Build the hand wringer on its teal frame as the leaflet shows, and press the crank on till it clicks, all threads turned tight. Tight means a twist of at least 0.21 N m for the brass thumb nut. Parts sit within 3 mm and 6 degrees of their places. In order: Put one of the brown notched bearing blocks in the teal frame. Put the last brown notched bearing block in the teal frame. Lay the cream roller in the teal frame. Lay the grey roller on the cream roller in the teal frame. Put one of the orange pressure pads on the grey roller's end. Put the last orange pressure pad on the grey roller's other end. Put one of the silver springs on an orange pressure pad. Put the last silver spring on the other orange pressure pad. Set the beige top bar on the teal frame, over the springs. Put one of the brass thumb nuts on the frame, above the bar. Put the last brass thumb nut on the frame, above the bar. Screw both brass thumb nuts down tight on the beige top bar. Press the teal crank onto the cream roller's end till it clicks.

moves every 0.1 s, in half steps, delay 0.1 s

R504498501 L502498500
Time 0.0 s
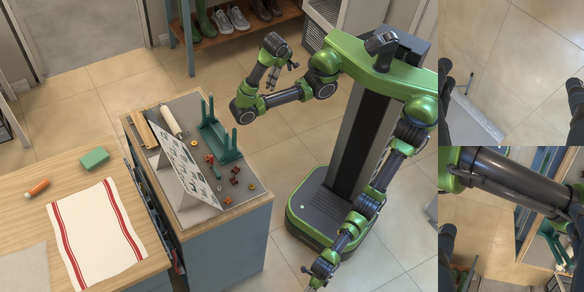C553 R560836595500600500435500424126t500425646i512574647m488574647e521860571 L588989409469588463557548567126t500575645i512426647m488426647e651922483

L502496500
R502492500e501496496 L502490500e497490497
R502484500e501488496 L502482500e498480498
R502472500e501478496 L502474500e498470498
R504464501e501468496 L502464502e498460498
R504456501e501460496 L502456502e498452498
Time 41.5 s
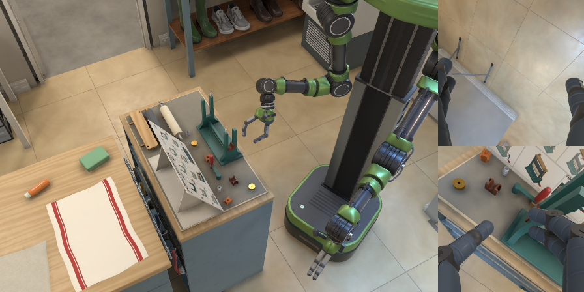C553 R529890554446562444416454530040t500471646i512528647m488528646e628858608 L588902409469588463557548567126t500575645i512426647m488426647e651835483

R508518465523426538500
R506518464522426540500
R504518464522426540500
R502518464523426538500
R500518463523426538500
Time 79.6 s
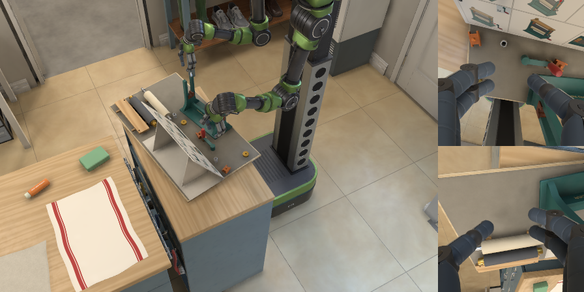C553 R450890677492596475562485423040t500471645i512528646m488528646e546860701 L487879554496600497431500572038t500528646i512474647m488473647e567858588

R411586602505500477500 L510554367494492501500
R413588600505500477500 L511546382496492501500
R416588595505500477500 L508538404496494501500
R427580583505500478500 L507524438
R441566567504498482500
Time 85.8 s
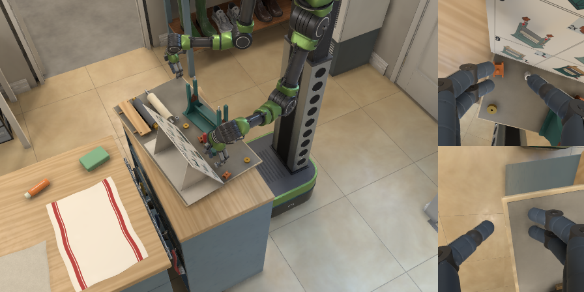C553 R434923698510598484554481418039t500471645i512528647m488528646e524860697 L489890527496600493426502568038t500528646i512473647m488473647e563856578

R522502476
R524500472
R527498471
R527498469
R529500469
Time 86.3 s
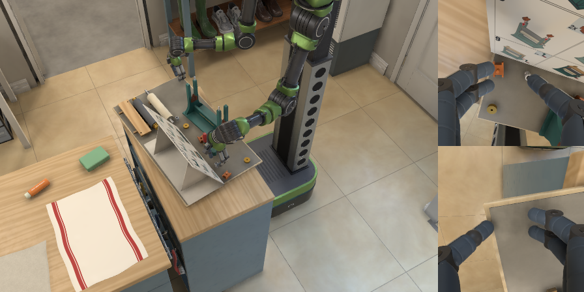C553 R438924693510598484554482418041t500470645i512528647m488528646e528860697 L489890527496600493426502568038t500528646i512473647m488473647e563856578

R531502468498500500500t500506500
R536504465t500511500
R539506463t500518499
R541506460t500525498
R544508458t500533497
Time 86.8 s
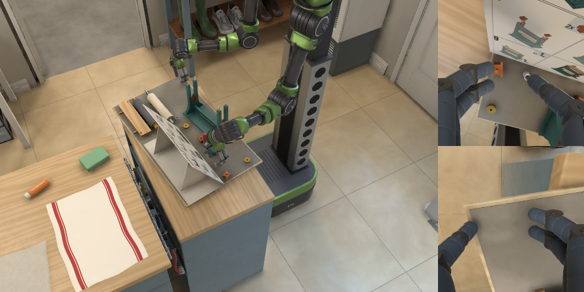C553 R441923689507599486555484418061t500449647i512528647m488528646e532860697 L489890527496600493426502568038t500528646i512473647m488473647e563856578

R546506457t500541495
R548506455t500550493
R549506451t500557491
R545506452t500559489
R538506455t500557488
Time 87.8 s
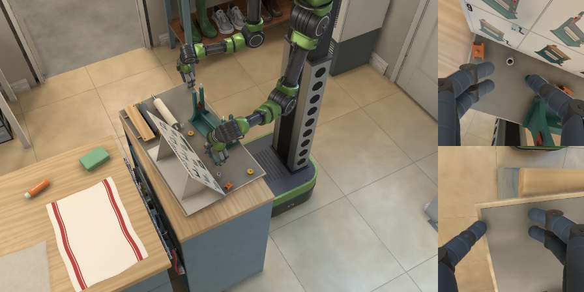C553 R451924680508599487553485417048t500462646i512528647m488528646e538860698 L489890527496600493426502568038t500528646i512473647m488473647e563856578

hold
hold
hold
hold
R508502481
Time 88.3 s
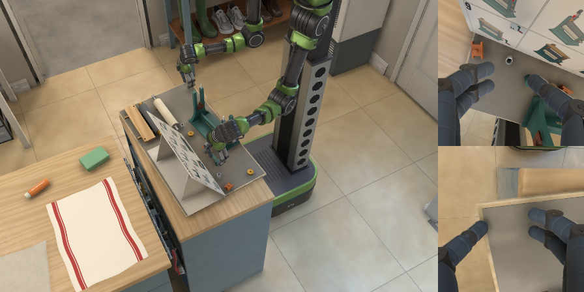C553 R451924680508599486553484417046t500464646i512528647m488528646e538860698 L489890527496600493426502568038t500528646i512473647m488473647e563856578

hold
hold
hold
hold
hold
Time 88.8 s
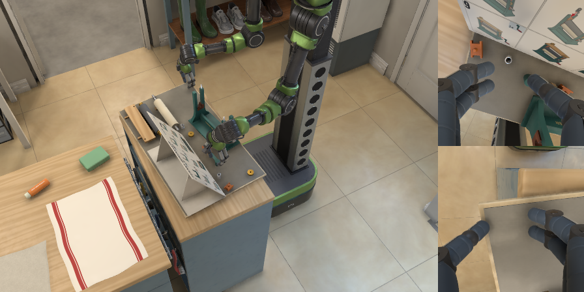C553 R451924680508599486553484417045t500466646i512528647m488528646e538860698 L489890527496600493426502568038t500528646i512473647m488473647e563856578

hold
hold
hold
hold
hold
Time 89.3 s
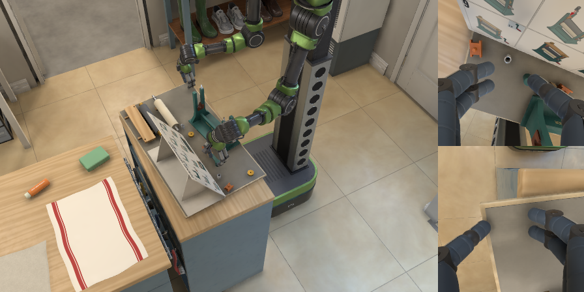C553 R451924680509599486553484417043t500467646i512528647m488528646e538860698 L489890527496600493426502568038t500528646i512473647m488473647e563856578

hold
hold
hold
hold
hold
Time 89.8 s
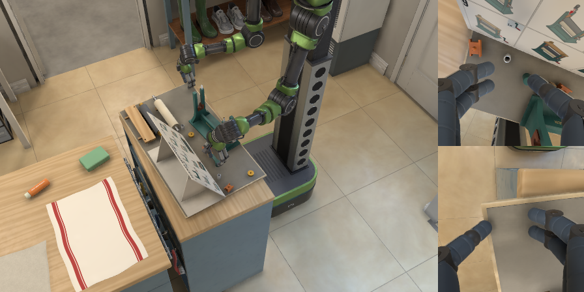C553 R451924680509599486553483417042t500469645i512528647m488528646e538860698 L489890527496600493426502568038t500528646i512473647m488473647e563856578

R511500478
R514500472
R522500464
R527500459
R530500453
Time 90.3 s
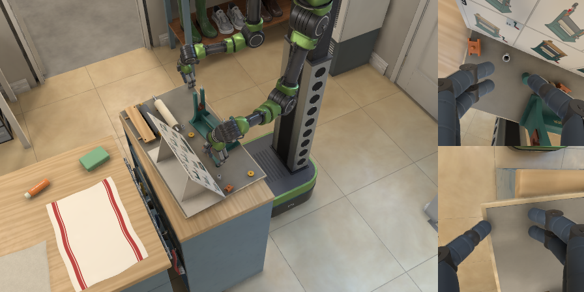C553 R451924679508599486553484417044t500467646i512528647m488528646e538860699 L489890527496600493426502568038t500528646i512473647m488473647e563856578

R533502450
R536502448
R536504446
R535502450
R533502452
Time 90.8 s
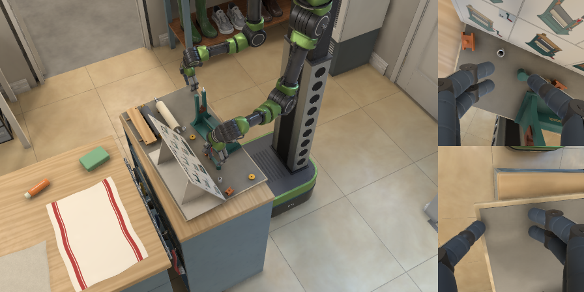C553 R456924673508599487553485417050t500461646i512528647m488528646e540860700 L489890527496600493426502568038t500528646i512473647m488473647e563856578

R533502452
R532502454
R530502455
R525502460
R519502469
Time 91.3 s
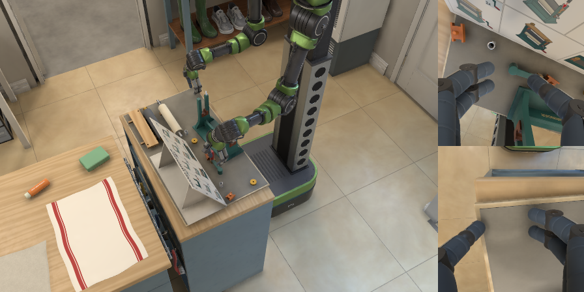C553 R460924668508599487553485417050t500460646i512528647m488528646e541860701 L489890527496600493426502568038t500528646i512473647m488473647e563856578

R510498482
R503494495
R497488505
R491480514
R485470521
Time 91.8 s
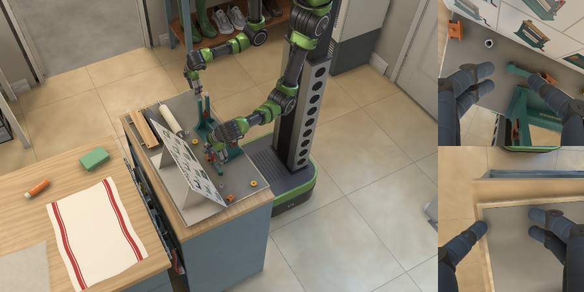C553 R460923667509599486553483417046t500465646i512528647m488528646e541860701 L489890527496600493426502568038t500528646i512473647m488473647e563856578

R485456521t500525491
R486454528t500486506
R489452522t500476509
R493454515t500478507
R496468507
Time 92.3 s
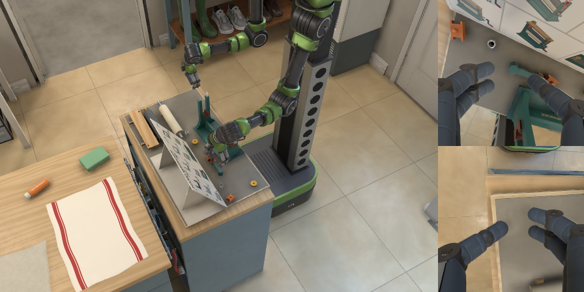C553 R458916671510598484554481418028t500483643i512528647m488528646e541860700 L490890526496600493426501567038t500528646i512473647m488473647e564856578

R500482502t500495501
hold
hold
hold
hold
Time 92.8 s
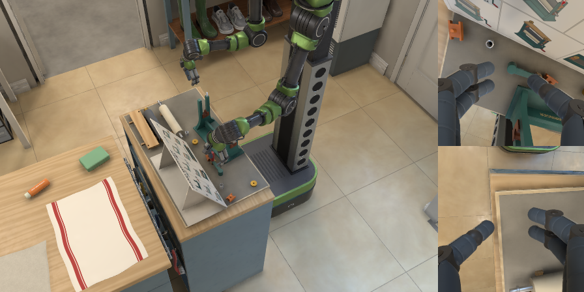C553 R457911672510598484554481418039t500471645i512528647m488528646e541860700 L489890527496600493426502568038t500528646i512473647m488473647e563856578

hold
hold
R502500502
R502500502
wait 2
R492498480501486504500t500491500i500508500m500508500
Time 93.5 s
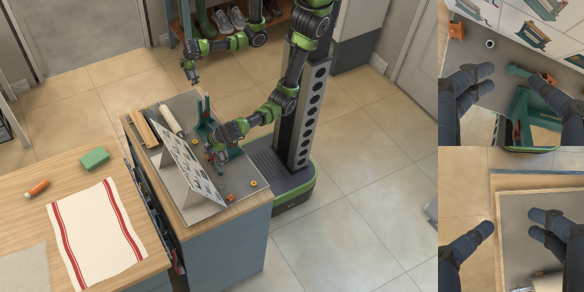C553 R457912672510598484554481418039t500471645i512528647m488528646e541860700 L489890527496600493426502568038t500528646i512473647m488473647e563856578

R481496455500468508500i500509500m500509500
R467492423503446515500
R458490401502430519500t500497500
R453490388504422521500
R452490381503418523500
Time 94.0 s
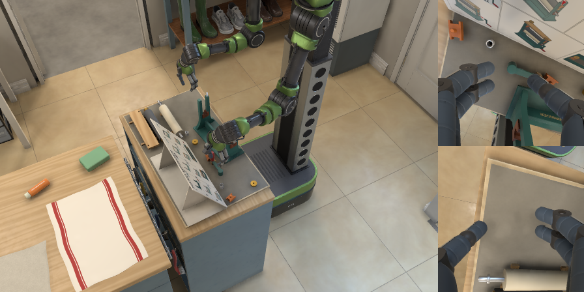C553 R451911660506599488578488438056t500463645i512536647m488536646e537860699 L489890527496600493426502568038t500528646i512473647m488473647e563856578

R452492379503416525500
R452492379503416525500
R452494379505416526500
R454498382505416526500
R455504384505416526500
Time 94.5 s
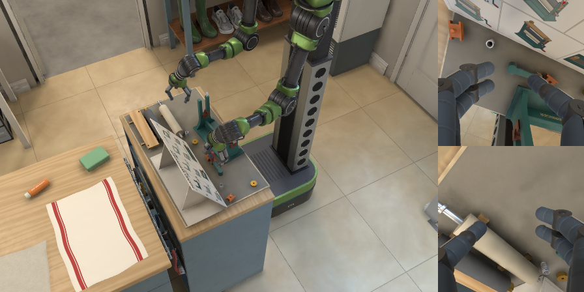C553 R441909635495600493600504493057t500462646i512536647m488536646e529860693 L489890527496600493426502568038t500528646i512473647m488473647e563856578

R458508391503420525500
R465512407503428523500
R473512427502442519500
R483508455501462515500
R491504478
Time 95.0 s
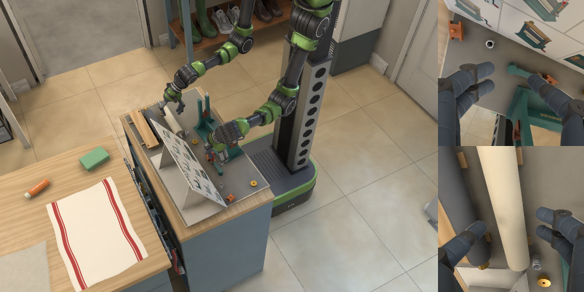C553 R433912614484598491588518543057t500462646i512536647m488536646e522859686 L489890526496600493426502568038t500528646i512473647m488473647e563856578

hold
hold
hold
R502512502
R502524502
R502536502
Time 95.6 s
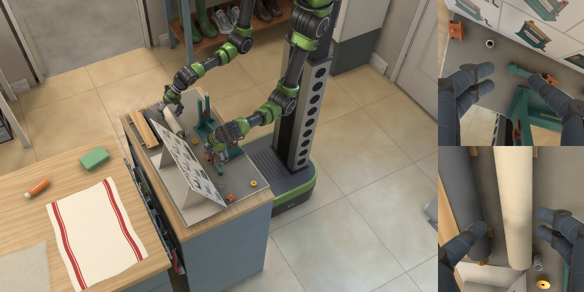C553 R432912613482598490586521548057t500462646i512536647m488536646e521859685 L489890527496600493426502568038t500528646i512473647m488473647e564856578

R502542502
R502540502
R502534500
R502522500
hold
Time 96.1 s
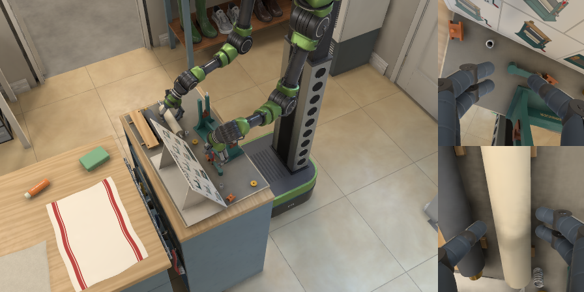C553 R432920613482598490586521547057t500462646i512536647m488536646e520859685 L489890526496600493426502568038t500528646i512473647m488473647e563856578

R502502502
Rt500504500i500496500m500496500
Rt500505500i500495500m500495500
Rt500505500i500495500
Rt500505500i500495500m500495500
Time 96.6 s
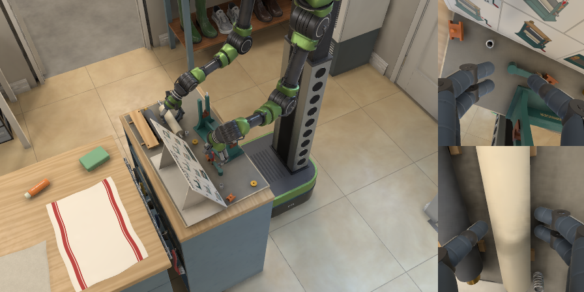C553 R432922613482598490586521547051t500465646i512534647m488534646e520859685 L489890526496600493426502568038t500528646i512473647m488473647e564856578

Rt500505500i500495500m500496500
Rt500505500i500495500m500496500
Rt500505500i500495500m500496500
Rt500501500i500499500m500500501
Rt500512496i500491497m500492498
Rt500524491i500481494m500482495
R502496500t500532486i500474491m500475492
R502482500t500530487m500476492
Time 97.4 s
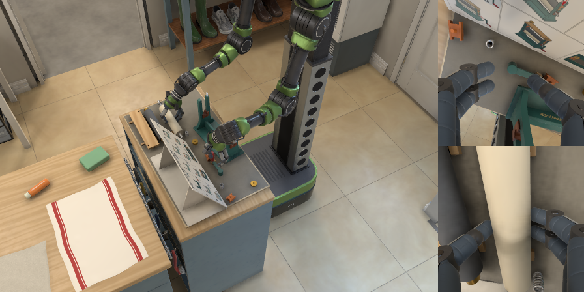C553 R432922613482598490586521547038t500473645i512528646m488528646e520859685 L489890526496600493426502568038t500528646i512473647m488473647e564856578

R505462497500500498500t500530487i500474491m500475492
R511434486501500496500
R520414474503500495500
R534398454504498493500
R546390440506498491500
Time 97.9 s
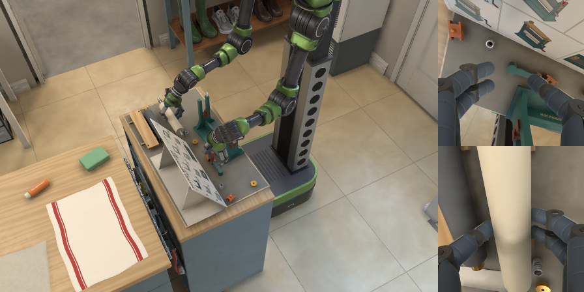C553 R433914611484598490586519548037t500474644i512528646m488528646e520859684 L489890527496600493426502568038t500528646i512473647m488473647e564856578

R556388428506498491500
R563390426506498489500
R569392425506498489500
R577396429506498489500
R586402433506496491500
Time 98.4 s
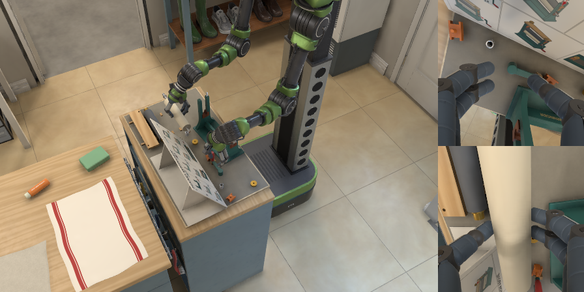C553 R444893597490599495586511549037t500474644i512528646m488528646e517856676 L489890526496600493426502568038t500528646i512473647m488473647e564856578

R595406439506496491500
R604412447504494493500
R612418455504494493500
R617424462504494493500
R617432468504492493500
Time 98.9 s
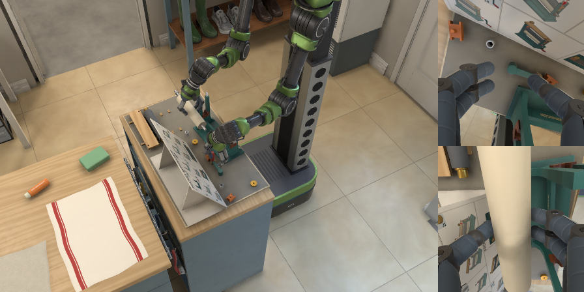C553 R464874584496600498585504553037t500474644i512528646m488528646e518853665 L489890526496600493426502568038t500528646i512473647m488473647e564856578

R605442476
R588456482501494494500
R557470492501496496500
hold
hold
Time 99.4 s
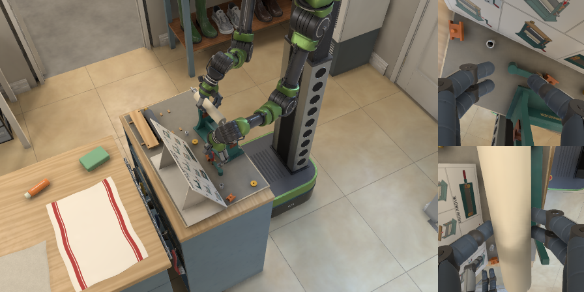C553 R484864578500600500583500556037t500474644i512528646m488528646e522852660 L489890526496600493426502568038t500528646i512473647m488473647e564856578

hold
hold
hold
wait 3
R512498513
R524502522
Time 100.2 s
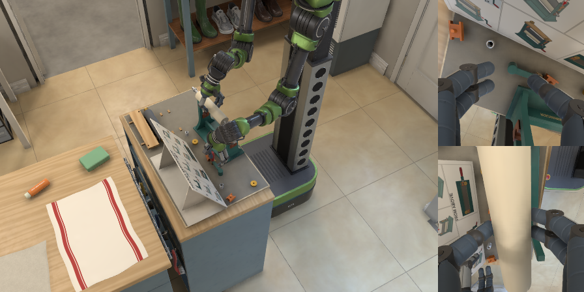C553 R485863578501600500582500557037t500474644i512528646m488528646e522852659 L489890526496600493426502568038t500528646i512473647m488473647e564856578

R533512526
R535522526
R526536520
R515546514
R507558508
